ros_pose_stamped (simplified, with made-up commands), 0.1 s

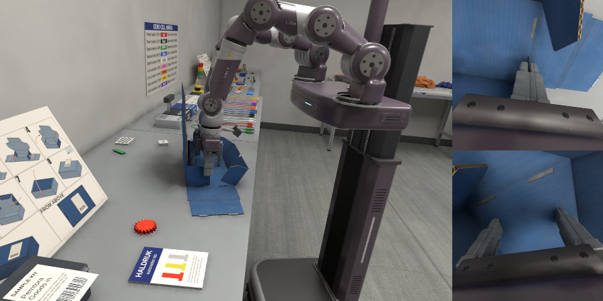R 460 -63 15, 0 0 -100, -99 16 0, 90. L 466 113 58, 2 0 -100, -6 100 0, 3. Base. Camera 546 1007 478, -14 -92 -36, -99 12 6
right_pose: {position: {x: 0.4596, y: -0.0633, z: 0.0148}, orientation: {x: 0.648, y: -0.762, z: 0.001, w: 0.000}}
right_gripper: {position: 0.0898}
left_pose: {position: {x: 0.4661, y: 0.1126, z: 0.0578}, orientation: {x: -0.030, y: 0.999, z: 0.001, w: 0.012}}
left_gripper: {position: 0.0034}
base: {forward: 0.0000, left: 0.0000, turn_left: 0.000}

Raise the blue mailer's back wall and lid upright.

right_pose: {position: {x: 0.4584, y: -0.0632, z: 0.0054}, orientation: {x: 0.649, y: -0.761, z: 0.000, w: 0.000}}
right_gripper: {position: 0.0900}
left_pose: {position: {x: 0.4656, y: 0.1114, z: 0.0519}, orientation: {x: -0.024, y: 1.000, z: 0.001, w: 0.002}}
left_gripper: {position: 0.0044}
base: {forward: 0.0002, left: 0.0000, turn_left: 0.000}
